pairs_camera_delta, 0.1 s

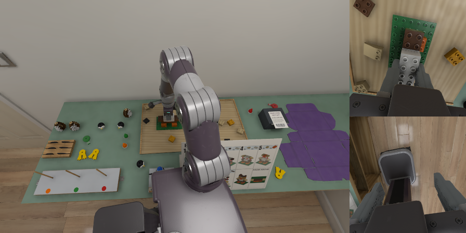R 388 492 430, 0 55 84, 16 83 -54, 94. L -35 -5 927, -1 53 85, 4 85 -53, 31. Base. Head 81 57. Camera 868, 0 -55 -84

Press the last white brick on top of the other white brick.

R: position x=+0 y=+1 z=+0 | L: position x=+1 y=+6 z=+8 rotation rx=-0.3 ry=+0.1 rz=+0.0 grip=-10 | base forward=+0 left=+0 turn_left=+0.0 | head pan=-0.1 tilt=+0.0
